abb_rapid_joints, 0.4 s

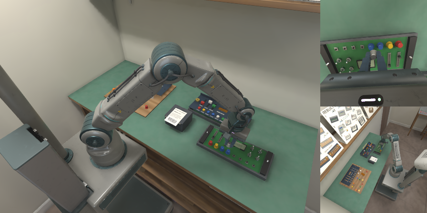R joints 49 42 0 94 0 45 -49, 418 -418 97, -1 1 -100, 1 100 1, 15. Torso joints 596. Base. Camera -137 -483 820, 56 46 -69, 59 -81 -6
MoveAbsJ [49.4,41.7,-0.1,94.0,0.0,44.8,-49.0], vmax, fine, tool0;
g_MoveTo 14.7;
Set_torso [596.2];
Set_base [0.0,0.0,0.0];

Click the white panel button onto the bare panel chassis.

MoveAbsJ [52.3,46.4,0.1,88.2,0.1,45.5,-51.9], vmax, fine, tool0;
g_MoveTo 0.0;
Set_base [0.1,0.0,0.0];
